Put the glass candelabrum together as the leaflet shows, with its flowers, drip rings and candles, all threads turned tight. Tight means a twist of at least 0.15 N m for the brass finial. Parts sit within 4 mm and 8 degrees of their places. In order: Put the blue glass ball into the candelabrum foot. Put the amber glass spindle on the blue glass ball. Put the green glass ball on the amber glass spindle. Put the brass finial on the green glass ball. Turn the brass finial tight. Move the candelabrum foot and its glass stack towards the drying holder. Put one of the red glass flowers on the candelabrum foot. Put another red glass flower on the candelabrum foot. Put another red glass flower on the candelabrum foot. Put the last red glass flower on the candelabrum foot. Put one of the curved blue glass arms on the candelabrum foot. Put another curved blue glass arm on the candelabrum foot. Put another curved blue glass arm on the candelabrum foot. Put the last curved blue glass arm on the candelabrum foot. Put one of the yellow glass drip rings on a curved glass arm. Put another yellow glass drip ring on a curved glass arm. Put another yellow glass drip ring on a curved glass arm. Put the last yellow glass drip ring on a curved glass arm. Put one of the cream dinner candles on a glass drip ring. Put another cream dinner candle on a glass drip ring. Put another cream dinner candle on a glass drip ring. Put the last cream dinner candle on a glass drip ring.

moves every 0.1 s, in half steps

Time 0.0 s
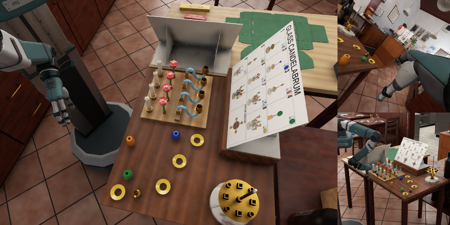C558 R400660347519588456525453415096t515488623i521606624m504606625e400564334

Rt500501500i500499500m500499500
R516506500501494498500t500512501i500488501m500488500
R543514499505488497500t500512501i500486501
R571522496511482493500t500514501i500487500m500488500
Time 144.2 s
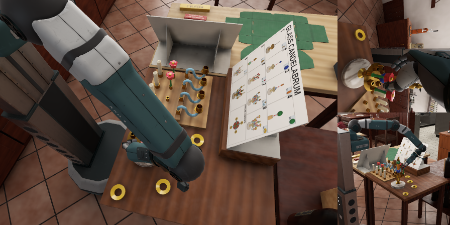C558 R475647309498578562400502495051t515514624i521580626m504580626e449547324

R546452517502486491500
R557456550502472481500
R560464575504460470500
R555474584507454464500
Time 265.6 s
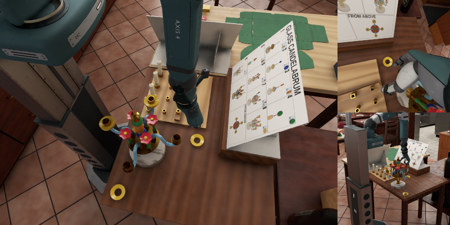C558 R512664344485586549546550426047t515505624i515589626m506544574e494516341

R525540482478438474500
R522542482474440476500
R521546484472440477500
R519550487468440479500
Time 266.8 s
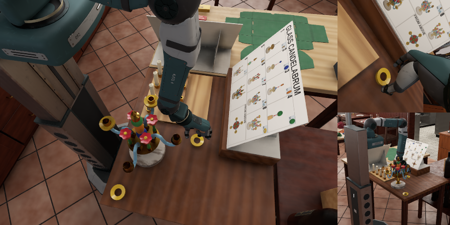C558 R521693336499598482600500492047t515505624i515589626m506544574e500552341

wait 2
R500502500
hold
R500500500
hold
R500502500
R502520501
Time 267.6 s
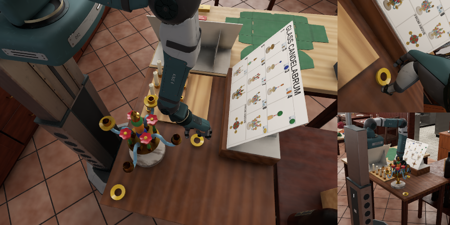C558 R521693336499598483600500492047t515505624i515589626m506544574e500552341

R502536501
R502536501
R502528501
R500516500
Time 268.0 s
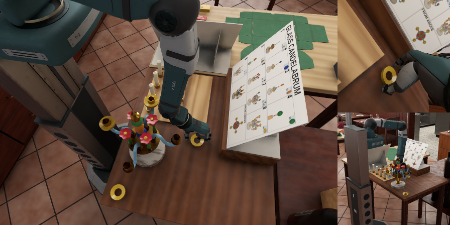C558 R521700336498598483600500492047t515505624i515589626m506544574e499559342

R500504500500500500500
hold
Rt500505500i500496500
hold
Rt500505500i500496500
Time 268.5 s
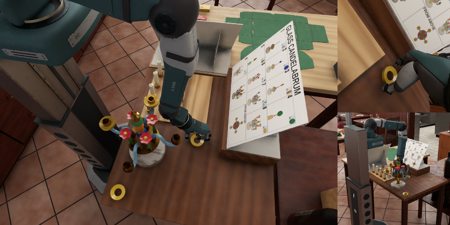C558 R521701336498598483600500492042t516508624i515587626m506544574e499560342

Rt500504500i500496500
Rt500504500i500496500
Rt500504500i500496500
Ri500495500
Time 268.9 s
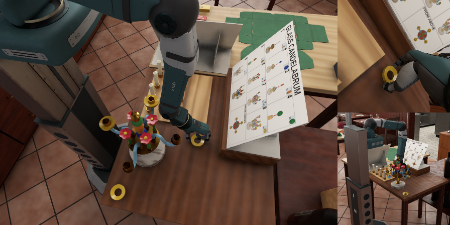C558 R521701336498598483600500492035t516512624i516582626m506544574e499560342

Rt500503500i500495500
Rt499500500i500499500
Rt500505500i500496500m500500499
Rt500509499i500492499m500500497
Rt501511499i501490499
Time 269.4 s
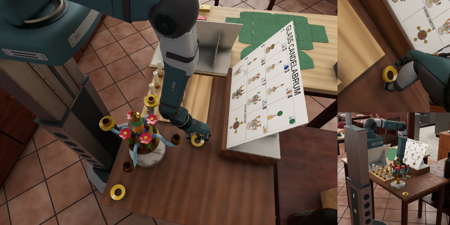C558 R521701336498598483600500492033t515514624i515579626m506544572e499560342

R500496500t501512499i501489499m500500497
R500476500i501489499m500500497
R503454500m500500497
R515436494m500500497
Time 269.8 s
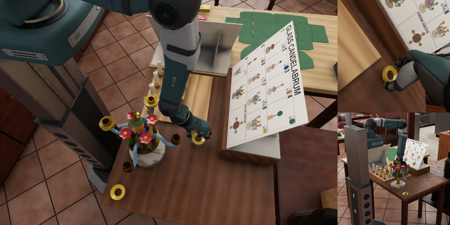C558 R522694336499598483600500492032t515515625i515579626m506544569e500555342

R528426492
R536420488m500500497
R539420488
R533430488m500500497
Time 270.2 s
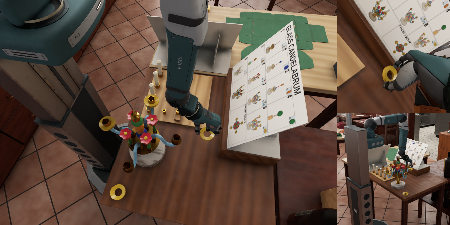C558 R530677334499598483600500492032t516515625i515579626m506544565e500538342

R528444492
R519462495
R511476496m500501498
R505488497
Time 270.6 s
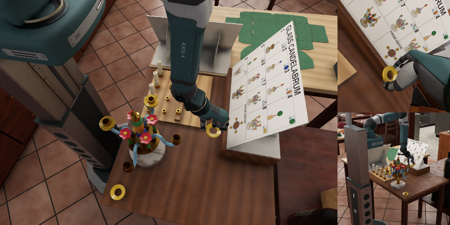C558 R533669333498598483600500492032t516515625i515579626m506545563e498529342

hold
hold
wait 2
B496500500
B485500500
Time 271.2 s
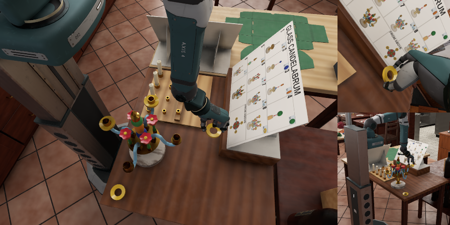C558 R533670333498598483600500492032t516515625i515579626m506545562e498529342

B470500500
B456500500
B447500500
B444500500
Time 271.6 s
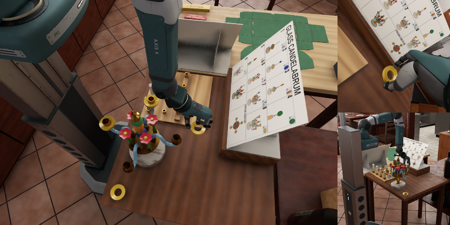C558 R516669336498598483600500492032t516515625i515579626m506545562e481529346

B447500500
B456500500
B469500500
B485500500
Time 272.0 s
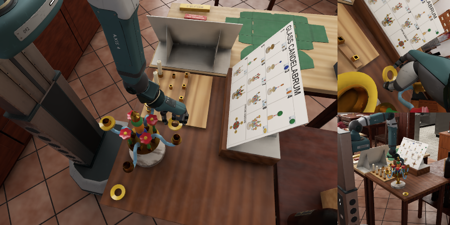C558 R497669341499598483600500492032t516515625i515579626m506545562e463529350

R506502499
hold
hold
hold
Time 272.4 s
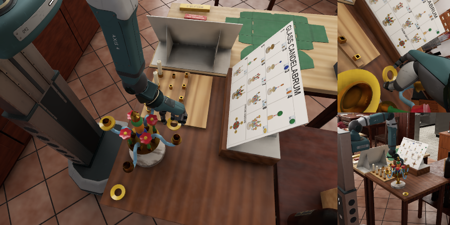C558 R497669341498599483600500492032t516515625i515579626m506545562e462529350

hold
hold
R504472501
R506438502
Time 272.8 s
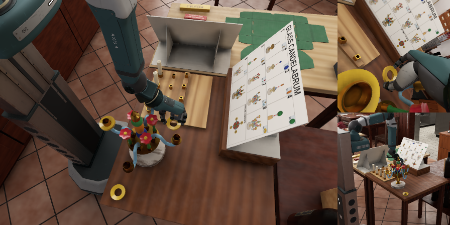C558 R497667341499599483600500493033t516515625i515579626m506545562e461527350

R515414507500498500500
R525406508500496500500
R531414497
R525428482502502501500
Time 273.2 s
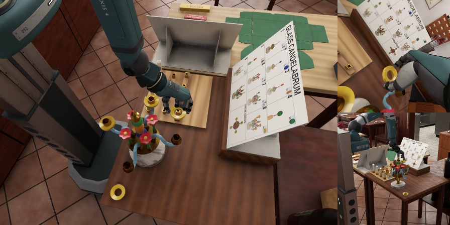C558 R502648341499598483600500494032t516515625i515579626m506545562e456510353

R500444456502510501500
R471456432502518501500
R448466421502524501500
R437472417502526501500
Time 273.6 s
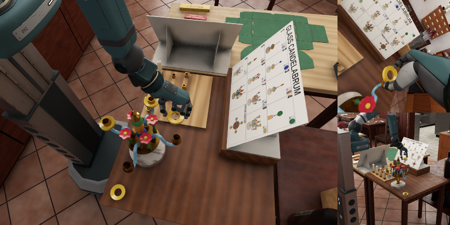C558 R497638329497599484598501482032t516515625i515579626m506545562e449500348

R428480417502526501500
R424486416502528501500
R420494418503530500500
R417502418503530500500
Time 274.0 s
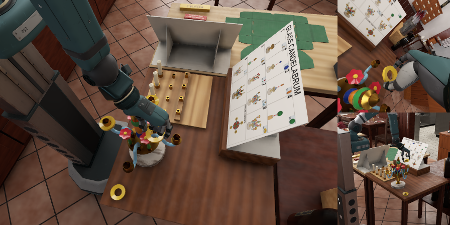C558 R482635312494599487593501462032t516515625i515579626m506545562e440496337

R416518423502528501500
R420532431500526500500
R432548447500522500500
R448558465502516501500
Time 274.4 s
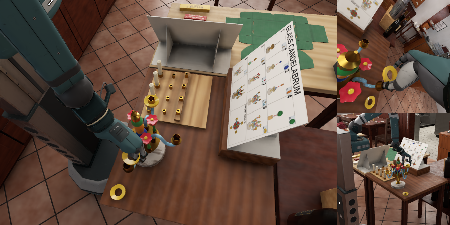C558 R466641299492599490584501445032t516515625i515579626m506545562e435501326

R468552482500508500500
R484536492500504500500
R491516498
R496504499
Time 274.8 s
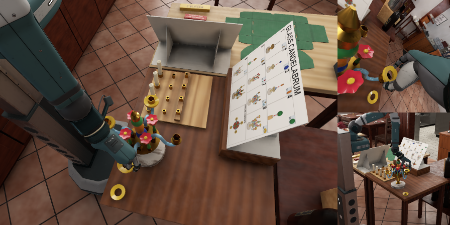C558 R461649297491599491581502442032t516515625i515579626m506545562e435508320

hold
hold
Rt499511499
hold
hold
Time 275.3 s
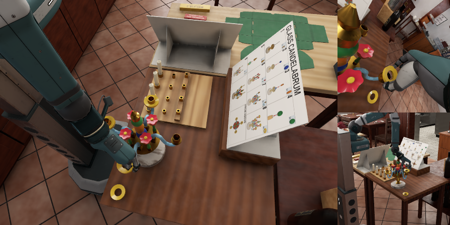C558 R461649297491599491581502442032t515515625i515579626m506545562e435508320

R498504499498500499500
R496508499
R496512499
R497516500
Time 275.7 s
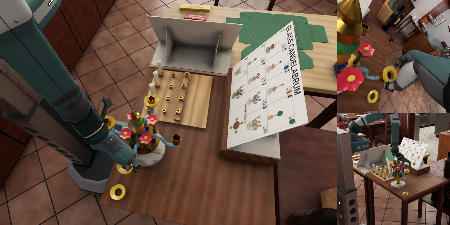C558 R461651296491599490581501441032t514515625i515579626m506545562e436510320

R500522503
R500526503
R500522503t502511499
R502516501t501508499i500491499
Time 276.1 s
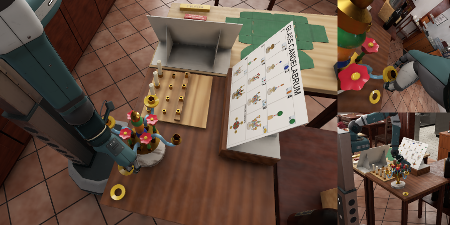C558 R461656297491599490581501442033t514515625i515579626m506545562e437515318

Rt500503500i500497500
R499502502t499499500i500501500
Rt499497500i500503500
Rt500495500i501505500
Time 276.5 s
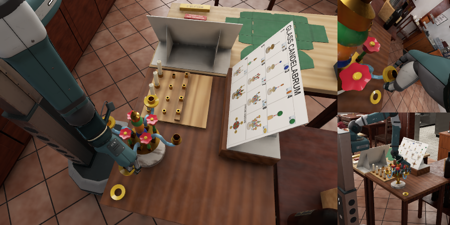C558 R461657297491599490581501442035t514513625i515581626m506545562e438516318

Rt500493500i500507500m500499505
Rt501495500i500504500m500498507
Rt501498500i500501500m500499508
Rm500500506
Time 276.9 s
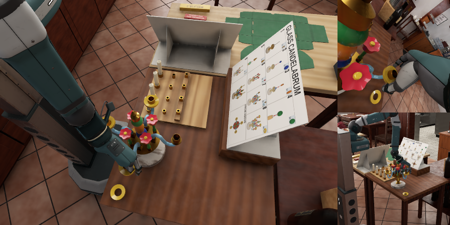C558 R461657297491599490581501442043t515507625i515587626m506543569e438516318

Rm500500505
Rm500500503
hold
hold
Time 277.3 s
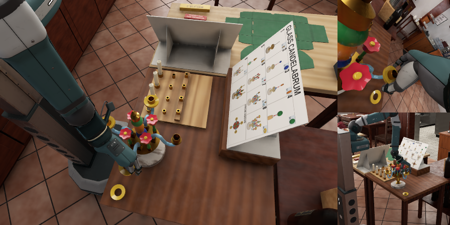C558 R461657297491599490581501442043t515507625i515587626m506543574e438516318

R498480496t500497500i500503500
R495462491500502500500
R485472480500506500500
R474496468501512498500
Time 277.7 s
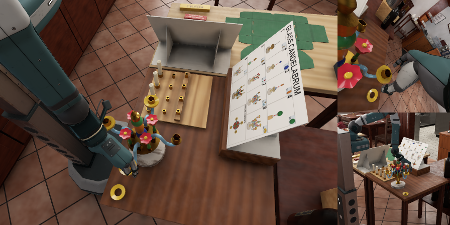C558 R458652294491599490579501439047t515504625i515589626m506543574e435511318

R465530458503520497500
R456560456504526495500
R452580463505528494500
R452590473505528491500
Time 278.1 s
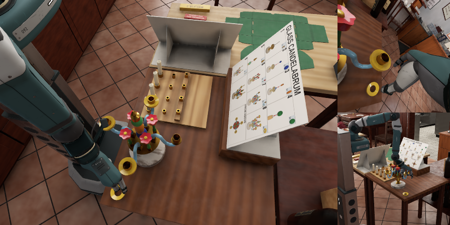C558 R450665286494600496566501425047t515504625i515589626m506543574e431522309

R457596483505526491500
R465598489504522493500
R477592494502516494500
R485580496502512494500
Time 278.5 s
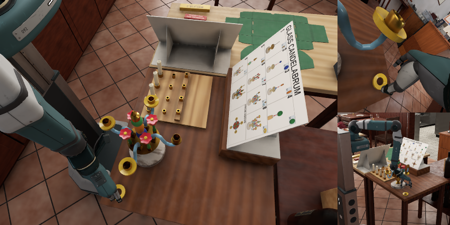C558 R444686284499600500555500416047t515504625i515589626m506543574e428543303

R493558499
R497534500
R498516499
hold
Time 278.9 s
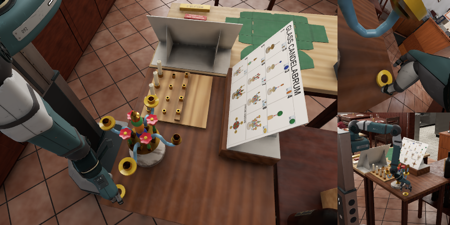C558 R443693284500600500553500415047t515504625i515589626m506543574e427552303

hold
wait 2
R497520503
R497538503
R499538502
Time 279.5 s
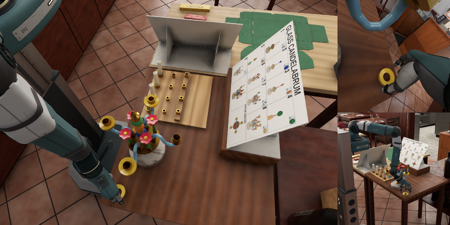C558 R443697284500600500553500415047t515504625i515589626m506543574e427556303

R500528500
R499516502
hold
hold
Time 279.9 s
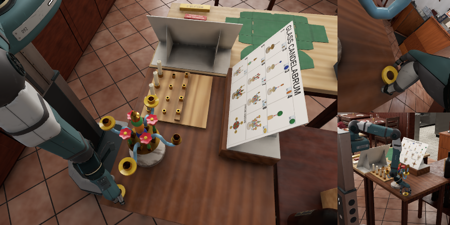C558 R443701284500600500553500415044t515506625i515587626m506543574e427560304

Rt500504500i500496500
hold
Ri500496500
Rt500503500i500496500
Rt500503500i500496500
Rt500503500i500496500
Rt500503500i500496500
Rt500503500i500495500
Rt500503500i500495500
Rt500499500i500500499
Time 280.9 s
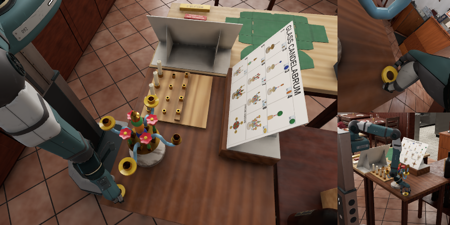C558 R443701284500600500553500415034t515512625i515579626m506543574e427560304

Rt500503500i500497500
Rt500507499i500493499m500500497
R500496500t501511499i501489499
R500478500m500500497
